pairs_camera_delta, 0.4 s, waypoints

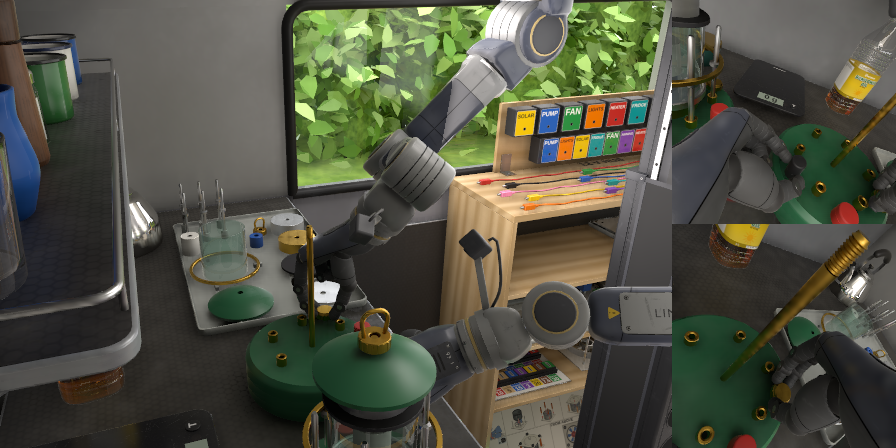R -15 117 815, -2 92 39, -90 -18 39, 16, tips 15 32 124, 23 62 125, 6 66 126, -10 43 56, -22 42 51. L 23 170 711, -59 27 76, 71 -27 65, 9, tips 19 -29 124, 17 -61 124, 6 -44 73, -10 -40 64, -21 -39 58. Base. Camera 503, 0 -92 -40

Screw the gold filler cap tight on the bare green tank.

R: position x=+0 y=+0 z=+4 rotation rx=+1.0 ry=-8.2 rz=-4.7 grip=+2 thumb thumb_x=+0 thumb_y=-1 thumb_z=+0 index index_x=+0 index_y=+2 index_z=+0 middle middle_x=+0 middle_y=+1 middle_z=+0 ring ring_x=-1 ring_y=+0 ring_z=-1 little little_x=+0 little_y=+0 little_z=+0 | L: position x=+0 y=+12 z=+5 rotation rx=-0.6 ry=+0.4 rz=-1.5 grip=+1 thumb thumb_x=-4 thumb_y=-1 thumb_z=+0 index index_x=-2 index_y=-4 index_z=+1 middle middle_x=+0 middle_y=+0 middle_z=+0 ring ring_x=+0 ring_y=+0 ring_z=+0 little little_x=+1 little_y=+0 little_z=-1 | base forward=+0 left=+0 turn_left=+0.0
